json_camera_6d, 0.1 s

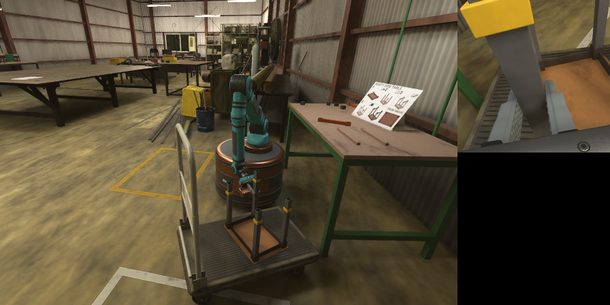R 170 249 1475, 46 65 -61, -87 19 -45, 25. Base. Camera 1214, 1 -91 -40
{"arm": {"position": [0.170, 0.249, 1.475], "rotation": [0.177, -0.737, -0.652, -0.870, 0.192, -0.454], "gripper": 0.025}, "base": [0.000, 0.000, 0.000]}

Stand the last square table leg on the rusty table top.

{"arm": {"position": [0.169, 0.263, 1.482], "rotation": [0.175, -0.740, -0.650, -0.870, 0.193, -0.454], "gripper": 0.001}, "base": [0.000, 0.000, 0.000]}
